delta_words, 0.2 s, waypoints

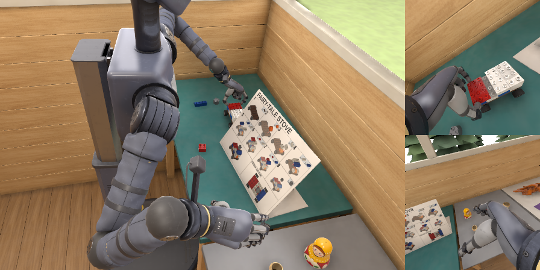R 112 580 392, 24 71 66, 94 0 -35, 96, tips 15 -12 123, 21 106 124, 4 106 125, -13 107 122, -28 104 102. L 205 880 1217, 0 99 -17, -98 -3 -19, 39, tips 16 -9 115, 15 -82 114, 6 -45 63, -10 -43 56, -22 -42 51. Base. Camera 1723, 3 67 74, 100 -5 0

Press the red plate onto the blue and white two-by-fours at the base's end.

R right 0t500500500 L up 4 open 6t500506508i500496508m500500502r500501501l501501501 B500500500
